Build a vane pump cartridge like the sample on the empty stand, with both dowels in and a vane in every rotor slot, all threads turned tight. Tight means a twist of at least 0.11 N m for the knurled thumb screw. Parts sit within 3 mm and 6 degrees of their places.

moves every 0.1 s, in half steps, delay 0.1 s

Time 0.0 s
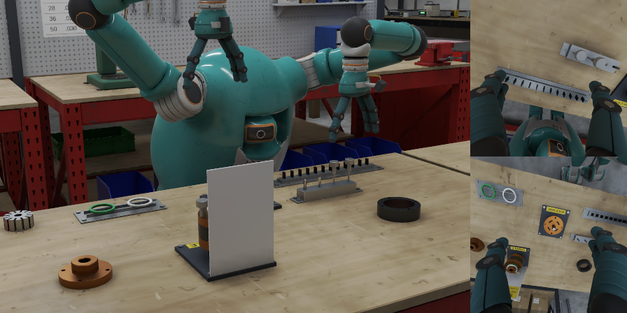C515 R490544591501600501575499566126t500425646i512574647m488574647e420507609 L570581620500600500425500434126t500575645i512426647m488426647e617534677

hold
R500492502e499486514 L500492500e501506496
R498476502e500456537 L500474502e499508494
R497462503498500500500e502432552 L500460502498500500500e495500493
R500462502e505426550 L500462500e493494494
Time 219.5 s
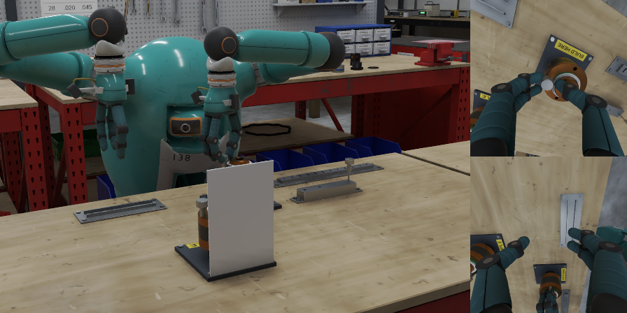C515 R441572554500600500455500589061t500460646i512538647m488538647e371526577 L493583580500600500566500575020t500519645i512482646m488482647e554534623

L500498500500412500500e498486502
L498498500500392500500
L498500500500388500500
L498500500500386500500i500499500e498482504
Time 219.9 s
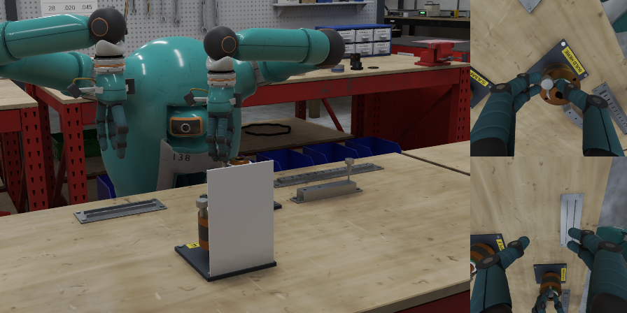C515 R441572554500600500455500589061t500460646i512538647m488538647e371526577 L493583580500600500508500600022t500520645i512482646m488481647e554532624

L500500500500386500500
L500500498500386500500t500501500
L498500498500386500500
L498500498500386500500e492478502
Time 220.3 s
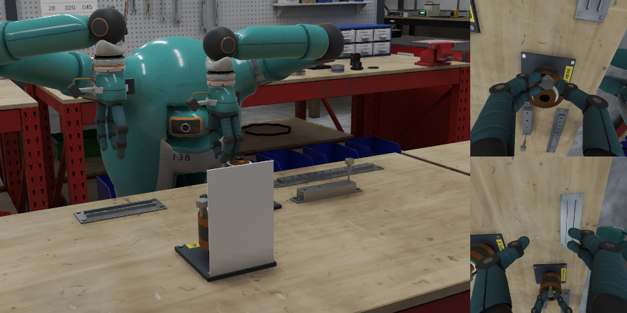C515 R441572554500600500455500589061t500460646i512538647m488538647e371526577 L493583580500600500431500572022t500520645i512481646m488481647e553528624

L500500498500388500500
L500498500500386500500
L500498498500384500500
L500500498500386500500e494478506
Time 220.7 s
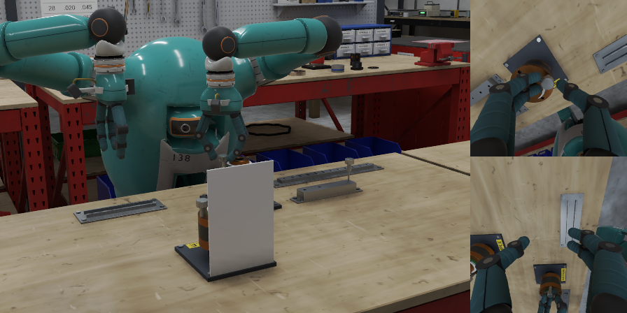C515 R441572554500600500455500589061t500460646i512538647m488538647e371527577 L493583579500600500400500496023t500521645i512481646m488481647e552524625

L500502498500386500500
L500500500500386500500
L502500500500388500500
L502498500500388500500e494476508
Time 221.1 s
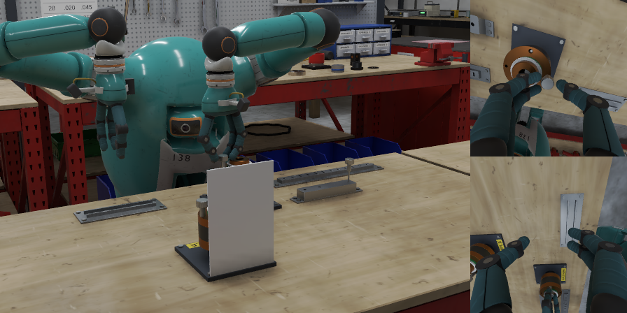C515 R441572554500600500455500589061t500460646i512538647m488538647e371527577 L493583579500600500437500423023t500521645i512481646m488481647e551520627

L502500498500388500500
L502500500500386500500
L502500500500386500500e488472508
L502498500500388500500
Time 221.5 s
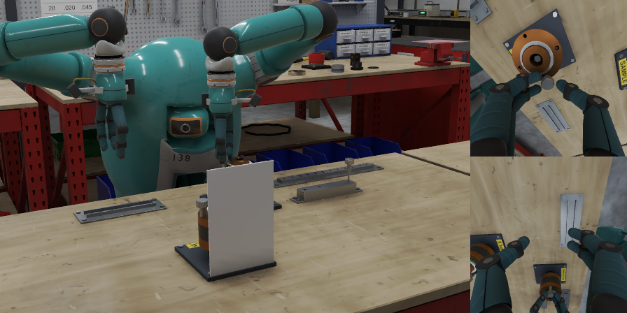C515 R441572554500600500455500589061t500460646i512538647m488538647e371526577 L493583579500600500515500401023t500521645i512481646m488481647e549514628

L500498500500386500500
L500502502500386500500
L500500502500386500500
L500500502500388500500e480470511
